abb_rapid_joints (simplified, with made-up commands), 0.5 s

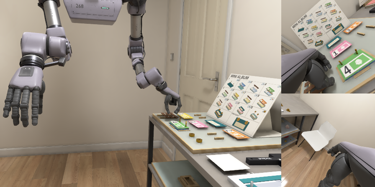R joints 21 -12 73 -14 -58 4, 606 -172 991, 0 0 -100, 100 0 0, 96, tips 15 -12 123, 26 105 124, 5 106 125, -16 106 122, -40 102 103. L joints -38 7 101 -35 -69 108, 148 418 879, 0 2 -100, -1 -100 -2, 26, tips 15 -26 124, 22 -67 126, 5 -67 125, -11 -40 66, -27 -37 59. Torso joints 749. Base. Camera 1258 -31 1154, -96 23 -15, 23 97 3
T_ROB_R: MoveAbsJ [21.1,-12.3,73.2,-13.9,-57.8,4.2], v10, fine, tool0;
T_ROB_R: g_MoveTo 96.0;
T_ROB_R: Set_thumb [15.0,-12.0,123.1];
T_ROB_R: Set_index [25.9,105.4,124.4];
T_ROB_R: Set_middle [5.0,106.3,125.3];
T_ROB_R: Set_ring [-16.1,106.2,121.7];
T_ROB_R: Set_little [-39.7,102.0,103.2];
T_ROB_L: MoveAbsJ [-38.4,7.2,100.9,-35.2,-69.2,108.4], v10, fine, tool0;
T_ROB_L: g_MoveTo 26.3;
T_ROB_L: Set_thumb [14.9,-25.7,124.2];
T_ROB_L: Set_index [22.3,-67.3,125.7];
T_ROB_L: Set_middle [5.0,-66.8,125.4];
T_ROB_L: Set_ring [-11.3,-39.8,65.7];
T_ROB_L: Set_little [-27.0,-37.4,59.4];
Set_torso [748.6];
Set_base [0.0,0.0,0.0];

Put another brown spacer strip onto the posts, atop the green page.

T_ROB_R: MoveAbsJ [21.1,-12.3,73.2,-14.0,-57.8,4.2], v10, fine, tool0;
T_ROB_L: MoveAbsJ [-51.3,6.1,100.8,-41.7,-60.1,118.8], v200, fine, tool0;
T_ROB_L: g_MoveTo 20.6;
T_ROB_L: Set_thumb [14.9,-28.6,123.7];
T_ROB_L: Set_index [22.3,-63.4,125.2];
T_ROB_L: Set_middle [5.0,-63.4,124.9];
T_ROB_L: Set_ring [-11.5,-39.8,65.8];
T_ROB_L: Set_little [-27.3,-37.3,59.0];
Set_base [0.1,-0.1,0.0];
